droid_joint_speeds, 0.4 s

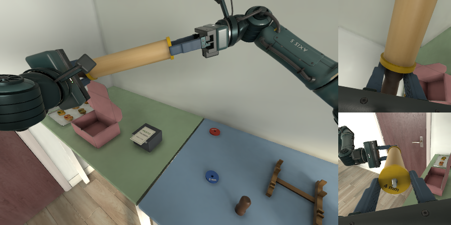R joints 91 41 -63 83 -38 63 -48, 507 -57 516, 0 97 -24, 100 0 0, 53. L joints 134 53 -120 136 -155 71 25, 510 182 461, 99 -3 -11, -11 -23 -97, 32. Torso joints 495. Base. Head -6 34. Camera 118 -9 581, 82 -8 -57, -10 -100 0

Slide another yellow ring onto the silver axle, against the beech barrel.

[0.00, 0.00, 0.00, 0.01, 0.00, 0.00, 0.00, 0.24, 0.00, 0.00, 0.00, 0.00, 0.00, 0.00, 0.00, 1.00, 0.000, 0.000, 0.000, 0.000, 0.00, 0.00]
